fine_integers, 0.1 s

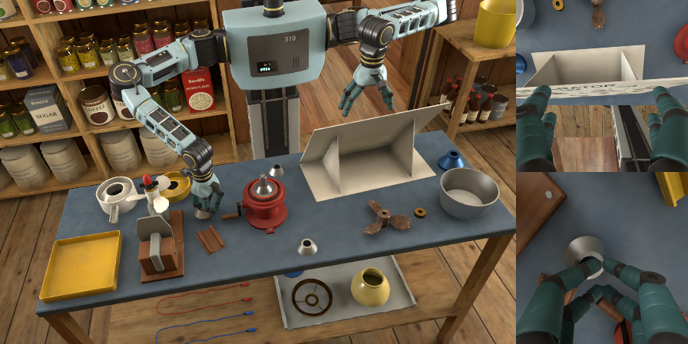R 427 -292 858, 0 0 -100, -74 67 0, 0, tips 18 -8 130, 19 8 131, -19 6 130, -19 -5 131. L 377 204 1121, 0 0 -100, 0 -100 0, 112, tips 19 66 131, 19 -66 131, -19 -66 131, -19 66 131. Base. Camera 1286 -191 1783, -73 5 -68, 14 99 -8
42721,-29249,85802,-12804,28657,-20,0,1827,-776,13012,1857,829,13068,-1857,632,13022,-1857,-521,13056,37709,20369,112063,31406,9,1,11170,1857,6609,13104,1857,-6614,13101,-1857,-6614,13101,-1857,6612,13102,0,0,0

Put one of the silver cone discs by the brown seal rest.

43518,-29161,91738,-12166,28907,177,0,1826,-198,12755,1857,-164,12598,-1857,-284,12584,-1857,437,12606,37666,20364,112082,31408,8,-1,11170,1857,6612,13103,1857,-6615,13101,-1857,-6614,13101,-1857,6616,13100,-12,12,2
